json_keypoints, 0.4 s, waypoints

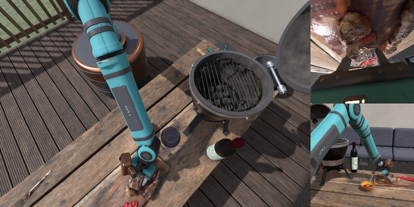R 926 -421 34, 17 -58 -80, 96 28 0, 63. Camera 997 -310 794, -37 26 -89, 67 74 -6
{"arm": {"points": [906.1, -352.0, 130.3, 886.2, -432.9, 34.5, 966.0, -409.8, 34.4]}}

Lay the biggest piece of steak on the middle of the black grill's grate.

{"arm": {"points": [907.2, -351.7, 177.9, 887.8, -431.9, 82.0, 965.1, -410.3, 81.9]}}
